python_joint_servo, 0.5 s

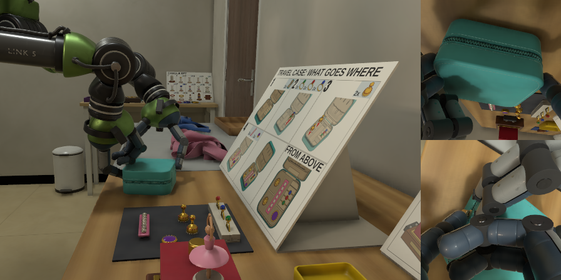R joints -24 0 85 14 -95 -24, 428 31 848, 22 59 -77, 67 48 56, 0, tips 0 -32 147, 12 -22 97, -12 -22 97. L joints -11 -8 90 20 -40 -161, 467 49 852, -1 -53 -85, 99 10 -7, 91, tips 0 53 145, 12 -56 147, -12 -53 146. Torso joints 762. Base. Camera 633 -632 1040, -6 98 -20, 100 7 3
right.servo_j([-0.418, 0.004, 1.477, 0.240, -1.663, -0.425])
right.gripper.move(0.000)
right.move_thumb(0.000, -0.032, 0.147)
right.move_index(0.012, -0.022, 0.097)
right.move_middle(-0.012, -0.022, 0.097)
left.servo_j([-0.187, -0.133, 1.574, 0.355, -0.691, -2.817])
left.gripper.move(0.091)
left.move_thumb(0.000, 0.053, 0.145)
left.move_index(0.012, -0.056, 0.147)
left.move_middle(-0.012, -0.053, 0.146)
torso.move(0.762)
base.move(0.000, 0.000, 0.000)

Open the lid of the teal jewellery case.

right.servo_j([-0.429, -0.025, 1.517, 0.234, -1.668, -0.412])
right.move_thumb(0.000, -0.029, 0.146)
left.servo_j([-0.193, -0.135, 1.573, 0.346, -0.683, -2.807])
left.gripper.move(0.075)
left.move_thumb(0.000, 0.026, 0.144)
left.move_index(0.012, -0.030, 0.146)
left.move_middle(-0.012, -0.032, 0.146)
